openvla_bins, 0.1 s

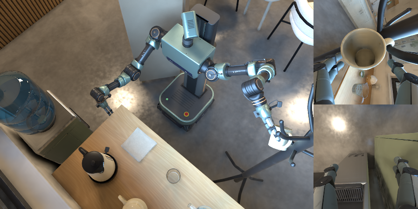R -377 32 1830, 3 41 91, 73 61 -30, 126, tips 0 -75 146, 12 74 147, -12 74 147. L 528 132 1115, 45 89 2, -27 16 -95, 104, tips 0 61 145, 12 -61 146, -12 -60 146. Camera 2425, -6 -40 -92

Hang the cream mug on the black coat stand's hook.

128 128 128 128 128 128 255 128 128 128 128 128 128 128 128 128 118 124 131 128 128 128 212 128 128 128 128 128 128 128 128 128
